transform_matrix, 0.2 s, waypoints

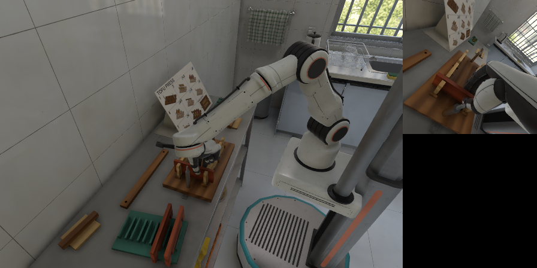R 457 320 92, -1 -3 -100, 18 -98 2, 20, tips 22 46 176, 34 87 178, 9 88 178, -14 57 93, -31 56 81. Base. Camera 113 884 799, 40 -67 -63, -86 -51 0
matrix: 0.984 0.176 -0.008 0.457 0.176 -0.984 -0.027 0.320 -0.013 0.025 -1.000 0.092; gripper: 0.020; thumb: 0.022 0.046 0.176; index: 0.034 0.087 0.178; middle: 0.009 0.088 0.178; ring: -0.014 0.057 0.093; little: -0.031 0.056 0.081
base: 0.000 0.000 0.000

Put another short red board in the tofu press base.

matrix: 0.984 0.176 -0.008 0.457 0.176 -0.984 -0.027 0.320 -0.013 0.025 -1.000 0.095; ring: -0.014 0.057 0.094; little: -0.030 0.056 0.084
